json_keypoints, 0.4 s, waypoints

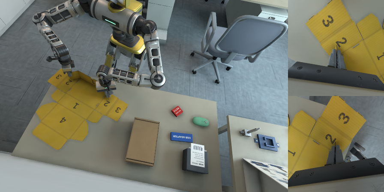R 415 -152 61, 11 -7 -99, -66 -75 -2, 2. L 409 155 61, 11 7 -99, 68 -73 2, 2. Base. Camera 727 512 916, -45 -16 -88, -49 87 9
{"right": {"points": [401.6, -143.2, 180.4, 422.3, -143.7, 61.7, 407.6, -160.3, 61.3]}, "left": {"points": [396.6, 147.0, 179.6, 416.9, 147.3, 60.8, 401.7, 163.5, 60.3]}, "base": [0.0, 0.0, 0.000]}

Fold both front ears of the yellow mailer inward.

{"right": {"points": [404.7, -127.3, 178.3, 428.1, -125.1, 60.2, 420.7, -144.3, 60.1]}, "left": {"points": [400.2, 130.6, 177.4, 423.8, 128.4, 59.3, 416.2, 146.9, 59.1]}, "base": [0.1, 0.0, 0.000]}
